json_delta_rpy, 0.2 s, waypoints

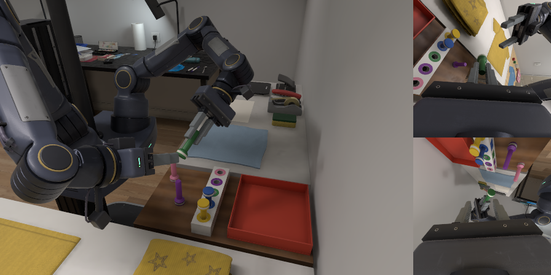R 415 -318 211, 38 83 -40, -89 23 -38, 50. L 440 -189 194, -34 -76 -55, -59 -28 76, 15. Base. Camera 623 -733 529, -23 83 -51, 97 26 -1

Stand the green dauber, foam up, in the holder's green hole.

{"right": {"position": {"x": 8.1, "y": 46.4, "z": 2.4}, "rotation": {"roll": 8.0, "pitch": -3.6, "yaw": -0.3}}, "left": {"position": {"x": 8.3, "y": 21.3, "z": 6.5}, "rotation": {"roll": -8.3, "pitch": 4.0, "yaw": -0.8}, "grip": 0.00}}
